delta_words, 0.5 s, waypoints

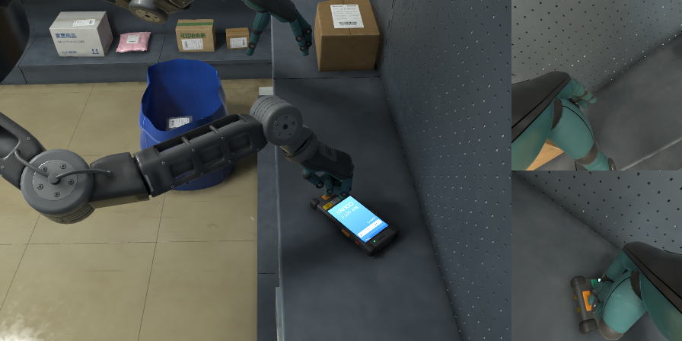R 119 714 662, -1 100 0, 100 1 0, 0, tips 21 44 80, 17 48 124, 6 43 75, -10 40 66. L 28 549 923, 0 100 0, -100 0 0, 96, tips 15 12 123, 21 -106 124, 4 -106 125, -13 -107 122. Camera 748, -2 70 71, 100 3 0

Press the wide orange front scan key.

R left 38 up 88 tipaway 0t501501501i500501500m500500500r500500500 L right 0
